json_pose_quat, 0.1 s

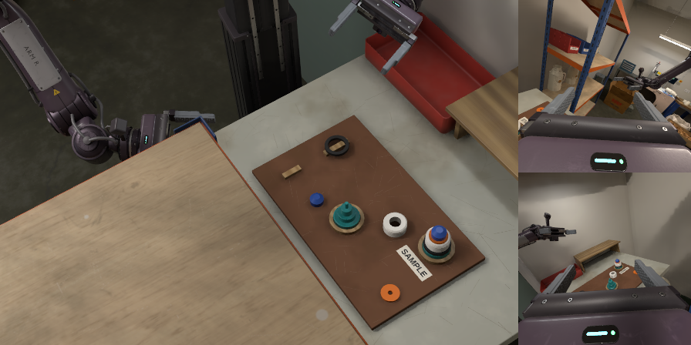R 352 -274 312, 43 90 -7, 88 -43 -17, 110. L 316 56 379, 48 -88 -7, -82 -48 31, 110. Base. Camera 1231 -412 1429, -57 15 -81, 38 92 -10
{"right": {"position": [0.352, -0.274, 0.312], "rotation": [0.412, -0.651, -0.337, -0.541], "gripper": 0.110}, "left": {"position": [0.316, 0.056, 0.379], "rotation": [0.436, 0.681, -0.268, 0.523], "gripper": 0.110}, "base": [0.000, 0.000, 0.000]}

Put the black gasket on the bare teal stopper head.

{"right": {"position": [0.340, -0.241, 0.286], "rotation": [0.383, -0.682, -0.353, -0.514], "gripper": 0.077}, "left": {"rotation": [0.437, 0.681, -0.268, 0.523]}}
